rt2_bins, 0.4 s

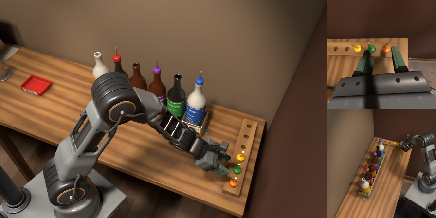R 460 -305 947, 35 -74 -58, -90 -44 0, 45. Camera -84 -461 1844, 52 40 -76, 62 -78 1

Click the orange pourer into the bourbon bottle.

0 126 118 124 128 128 124 134
